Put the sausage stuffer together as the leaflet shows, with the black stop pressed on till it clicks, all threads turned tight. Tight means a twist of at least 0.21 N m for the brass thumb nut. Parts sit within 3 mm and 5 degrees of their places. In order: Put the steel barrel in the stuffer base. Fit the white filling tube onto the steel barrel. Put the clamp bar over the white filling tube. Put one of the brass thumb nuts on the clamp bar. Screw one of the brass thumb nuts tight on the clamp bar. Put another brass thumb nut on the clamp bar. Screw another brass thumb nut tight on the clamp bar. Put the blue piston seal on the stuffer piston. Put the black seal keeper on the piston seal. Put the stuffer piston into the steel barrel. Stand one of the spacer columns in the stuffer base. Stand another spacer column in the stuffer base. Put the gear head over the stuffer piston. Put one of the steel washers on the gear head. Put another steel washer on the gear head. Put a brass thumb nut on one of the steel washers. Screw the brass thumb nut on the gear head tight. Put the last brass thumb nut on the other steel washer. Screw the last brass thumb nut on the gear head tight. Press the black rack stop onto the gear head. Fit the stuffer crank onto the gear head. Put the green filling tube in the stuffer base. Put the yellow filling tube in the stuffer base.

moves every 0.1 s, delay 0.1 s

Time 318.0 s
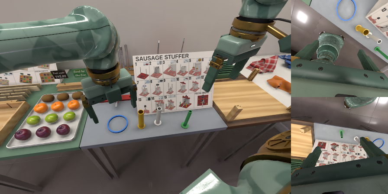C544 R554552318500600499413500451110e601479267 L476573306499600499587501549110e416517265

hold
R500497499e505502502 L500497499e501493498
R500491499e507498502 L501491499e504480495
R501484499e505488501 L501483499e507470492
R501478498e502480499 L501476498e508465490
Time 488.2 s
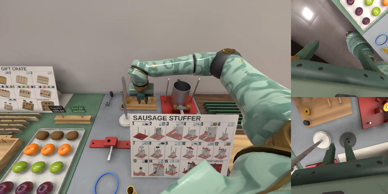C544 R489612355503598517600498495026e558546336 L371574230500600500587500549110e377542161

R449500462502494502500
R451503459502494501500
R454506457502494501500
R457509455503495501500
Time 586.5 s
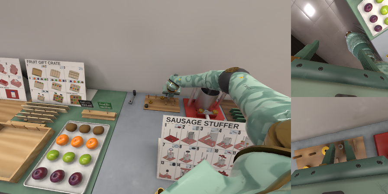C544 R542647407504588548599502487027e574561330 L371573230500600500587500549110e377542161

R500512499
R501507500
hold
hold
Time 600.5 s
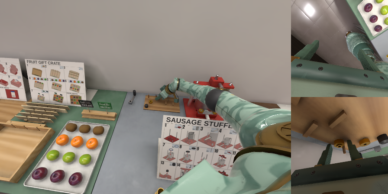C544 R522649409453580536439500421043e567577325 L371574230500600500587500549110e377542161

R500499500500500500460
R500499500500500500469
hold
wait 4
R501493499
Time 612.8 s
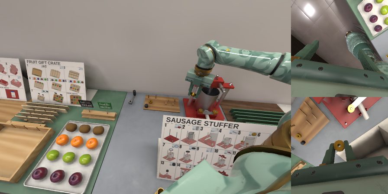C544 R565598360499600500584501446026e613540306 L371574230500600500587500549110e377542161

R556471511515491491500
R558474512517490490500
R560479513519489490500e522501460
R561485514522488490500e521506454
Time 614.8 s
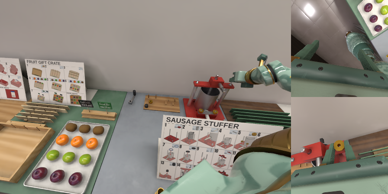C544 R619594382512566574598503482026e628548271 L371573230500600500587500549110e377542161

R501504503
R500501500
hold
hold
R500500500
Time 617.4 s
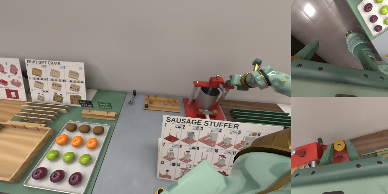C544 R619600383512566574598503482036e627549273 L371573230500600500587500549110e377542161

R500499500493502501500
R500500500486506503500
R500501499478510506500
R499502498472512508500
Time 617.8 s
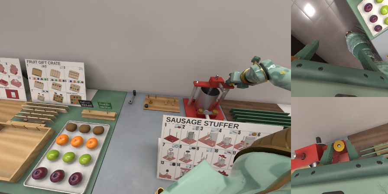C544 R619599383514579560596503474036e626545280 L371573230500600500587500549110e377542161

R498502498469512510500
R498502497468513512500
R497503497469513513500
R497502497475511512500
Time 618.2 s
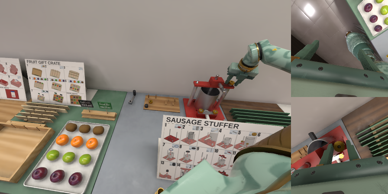C544 R619601382505598518590503456036e617541300 L371573230500600500587500549110e377542161

R497501498483508509500
R498500498490517505485
R499500498495538502500
R500500499498554500500
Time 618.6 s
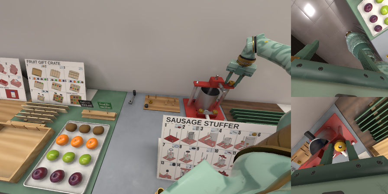C544 R618601382497600501572503431028e610540310 L371573230500600500587500549110e377542161

R499500500499560499500
R499500499499561499500
R500500499499560499500
R500500498499561499490
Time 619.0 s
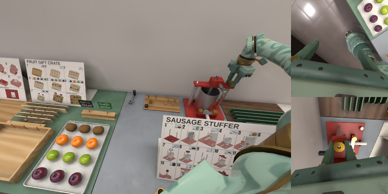C544 R618601382497600501494501400028e610541310 L371573230500600500587500549110e377542161

R500500497499561499500
R499500497499561500500
R499500496498561500500
R499500495498561500500
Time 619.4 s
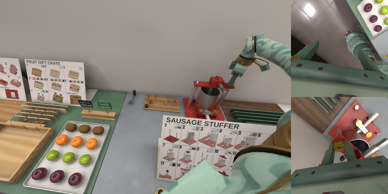C544 R619601382498600502419499441028e609541310 L371573229500600500587500549110e377542161

R498499495498561500500e502497499
R497499494499535501510
R497499494499489501508
R497499494499454501500
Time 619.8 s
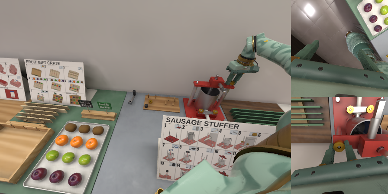C544 R618601382497600502402498479038e610540310 L371573230500600500587500549110e377542161

R499499498500441500500
R500501500500439500500
R500501501500440501500
R500499500501440501500
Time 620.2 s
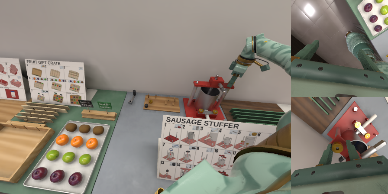C544 R618601381497600501453499412036e610541310 L371573230500600500587500549110e377542161

R499499499501440500500
R501499499501440500500
R501500500501439500500
R501500500501439501500
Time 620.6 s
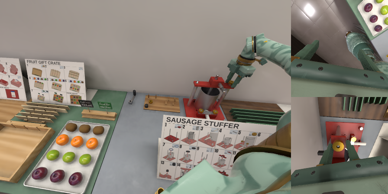C544 R618601382497600501538502408036e610541310 L371573230500600500587500549110e377542161

R500500500501440500500
R500499500500466500485
R500499500500513500500
R500500500500547500500
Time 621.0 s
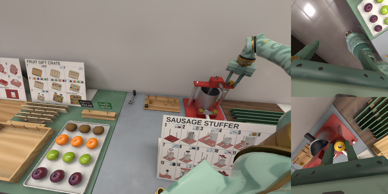C544 R618601382497600501572503430027e610541310 L371573230500600500587500549110e377542161

R499500500499559500500
R500500500499561500500
R500500499499561499493e501498500
R500500498499561499504
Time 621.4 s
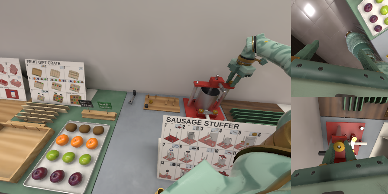C544 R618601382497600502493501400027e610541310 L371573230500600500587500549110e377542161

R500500497499560500500
R500500497498560500500
R499500496498561500500
R499499495498561500500
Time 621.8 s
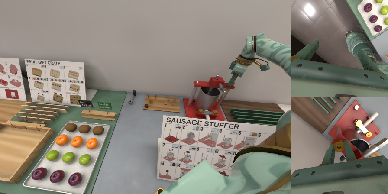C544 R619601382498600502419499441027e610541310 L371573229500600500587500549110e377542161

R498499494498561500500
R497499494498547501500
R497499493498524501500
hold
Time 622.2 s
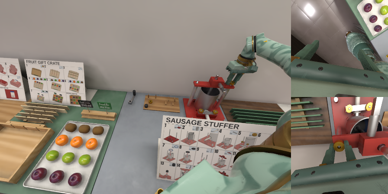C544 R619601383498600502400498502027e609541309 L371573229500600500587500549110e377542160

R496499493
hold
R497499494499500501510
R500498495
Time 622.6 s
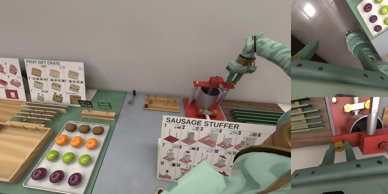C544 R619601382498600502400498503037e610541309 L371573229500600500587500549110e377542161

R503497499499487501500
R502499502500463501500
R501500502500446500500
R501499499501441500500
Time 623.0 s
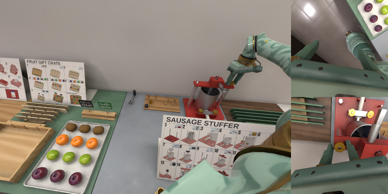C544 R620601382497600501409498459037e609541310 L371573230500600500587500549110e377542161

R499499499501440501500
R500500499500440501500
R500500500500440500500
R500500500501439500500
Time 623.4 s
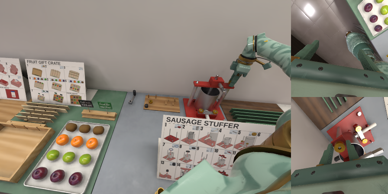C544 R620601382497600501473500404037e609541311 L371573230500600500587500549110e377542161

R500499500501440500500
R501499500501440501500
R500499500501439501500
R500500500501440500500
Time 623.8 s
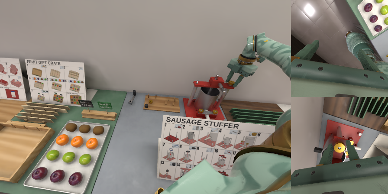C544 R620600382497600501557502418037e609541311 L371573230500600500587500549110e377542161

R500500500501466500485
R500500500500513500500
R500499499499547500500
R500499499499559500500
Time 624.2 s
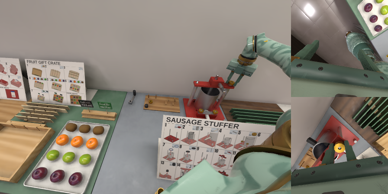C544 R620600382497600501556502417028e609541311 L371573230500600500587500549110e377542161

R500499500499561499500
R500499500499561499490
R500499500499561499500
R500499500499560499500
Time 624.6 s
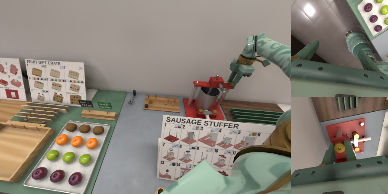C544 R620600382497600501471500404027e609542311 L371573230500600500587500549110e377542161

R500499500499560499500e500498501
R500499501499560500500
R500499501500560500500
R501500501500561499500
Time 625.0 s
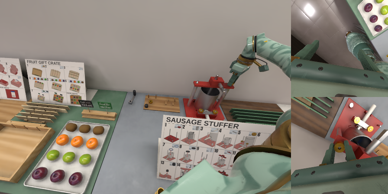C544 R620601382497600501408498461027e609542311 L371573230500600500587500549110e377542161

R501500501499547500504
R501500501500523500500
R501500501500506500500
hold
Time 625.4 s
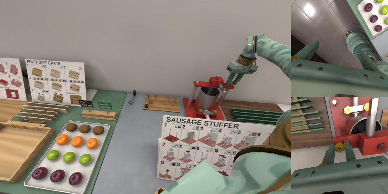C544 R620601382497600501400497503027e609542311 L371574230500600500587500549110e377542161

hold
hold
hold
R500500500500500500500
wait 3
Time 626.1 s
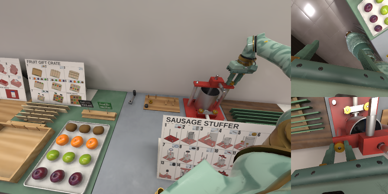C544 R619601382497600501400497503027e609542311 L371573230500600500587500549110e377542161

hold
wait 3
R500500500501475500510
R501500501501451500500
R501500501501441500500
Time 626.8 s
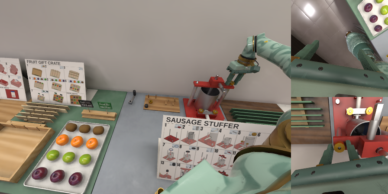C544 R620601382497600501405498469037e609542310 L371573230500600500587500549110e377542161

R500499500500440501500
R500499499500440501500
R500499500501439500500
R500500500501439500500
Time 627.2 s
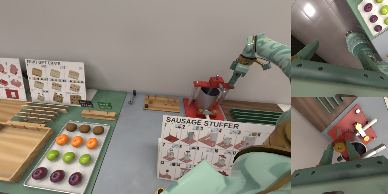C544 R620600382497600501463500407037e609542311 L371573230500600500587500549110e377542161

R500500500501440500500
R500500500501440501500
R501499500501440501500
R501499500501440501500
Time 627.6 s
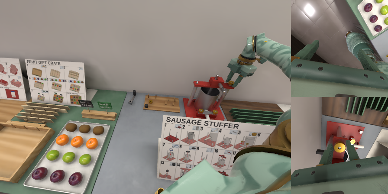C544 R620600382497600501548502413037e609542311 L371573230500600500587500549110e377542161

R500500500501448500485
R500500499500489500500
R500500499499533499500
R500500500499556499500
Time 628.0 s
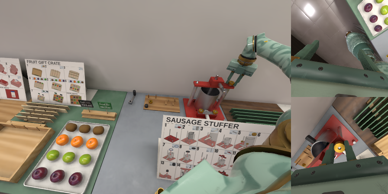C544 R620601382497600501565502424027e609542311 L371573230500600500587500549110e377542161

R500500500500560499500
R500499500500561500493
R500499500499561500504
R500499500499560499500
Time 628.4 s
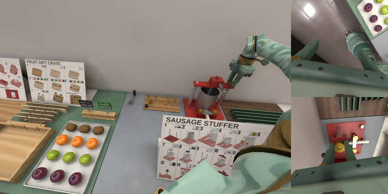C544 R620600382497600501482501402027e609542311 L371573230500600500587500549110e377542161

R500499500499560499500
R500499500499560500500e500498501
R500499500499560500500
R500499501499560500500
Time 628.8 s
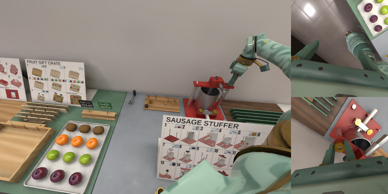C544 R620601382497600501413498450027e609542311 L371574230500600500587500549110e377543161

R500499501499553500510
R501499501500512500500
R500500500500468500500
R500500499500444501500
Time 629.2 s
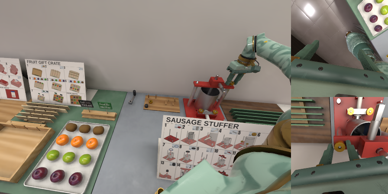C544 R620601382497600501405498470037e609542311 L371574230500600500587500549110e377542161

R500499499501439501500
R500499500501439501500
R500500500501440500500
R500500500501440500500
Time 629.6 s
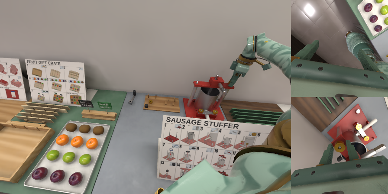C544 R619601382497600501463500407037e609542311 L371574230500600500587500549110e377543161

R500500499501440500500
R500499500501439500500
R501499500501439500500
R500500500500440501500
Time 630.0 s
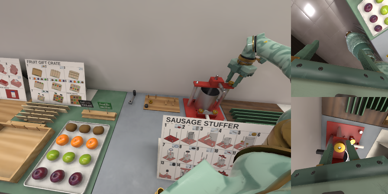C544 R620600382498600501548502413037e609542311 L371574230500600500587500549110e377543161

R500500500500448501485
R500500500500489500500
R500499499500533499500
R500499499500556499500e502498499
